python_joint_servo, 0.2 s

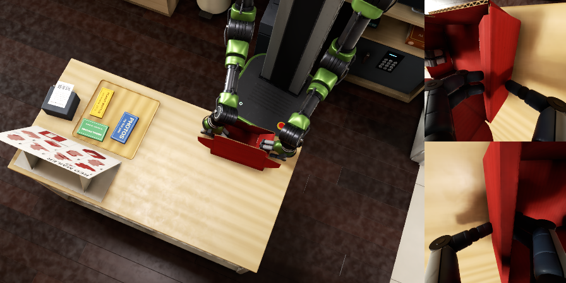R joints -21 21 61 -28 -81 -76, 577 -55 789, 5 23 -97, -24 95 21, 3, tips 0 -11 125, 12 9 129, -12 9 130. L joints -1 6 85 -8 -87 -77, 532 159 816, 19 -51 -84, -12 83 -54, 31, tips 0 24 129, 12 -25 131, -12 -23 131. Torso joints 703. Base. Camera 1128 227 2548, -28 -16 -95, -52 85 1
right.servo_j([-0.368, 0.360, 1.067, -0.497, -1.418, -1.324])
right.gripper.move(0.003)
right.move_thumb(0.000, -0.011, 0.125)
right.move_index(0.012, 0.009, 0.129)
right.move_middle(-0.012, 0.009, 0.130)
left.servo_j([-0.017, 0.097, 1.487, -0.147, -1.514, -1.340])
left.gripper.move(0.031)
left.move_thumb(0.000, 0.024, 0.129)
left.move_index(0.012, -0.025, 0.131)
left.move_middle(-0.012, -0.023, 0.131)
torso.move(0.703)
base.move(0.000, 0.000, 0.000)

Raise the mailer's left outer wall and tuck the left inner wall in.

right.servo_j([-0.357, 0.359, 1.064, -0.481, -1.409, -1.334])
right.gripper.move(0.000)
right.move_thumb(0.000, -0.004, 0.121)
right.move_index(0.012, 0.000, 0.124)
right.move_middle(-0.012, -0.003, 0.123)
left.servo_j([-0.085, 0.118, 1.459, -0.274, -1.557, -1.266])
left.gripper.move(0.028)
left.move_index(0.012, -0.019, 0.130)
